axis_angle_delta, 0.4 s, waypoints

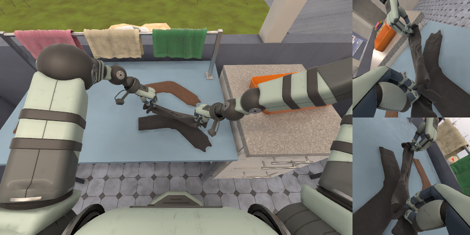R 454 -105 928, -1 0 -100, 75 66 -1, 0, tips 13 40 101, 19 49 106, 5 49 106, -10 43 103. L 542 120 931, 0 0 -100, -10 99 0, 0, tips 16 -42 101, 18 -53 107, 4 -45 105, -10 -41 102. Base. Head 0 57. Camera 125 -1 1478, 54 0 -84, 0 -100 0

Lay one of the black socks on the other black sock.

right position: 4.6 -1.9 -2.4; rotation: 0.13 -0.60 0.79 0.6; thumb: 0.4 2.4 -1.6; index: -0.2 -2.2 -1.0; middle: -0.1 -1.4 -0.7; ring: 0.0 0.0 0.0
left position: 4.4 -1.8 -2.7; rotation: -0.26 -0.31 0.92 1.4; thumb: 0.2 -2.5 -1.6; index: -0.2 2.8 -1.3; middle: 0.0 1.0 -0.5; ring: 0.0 0.0 0.0
base: 0.0 0.0 0.0
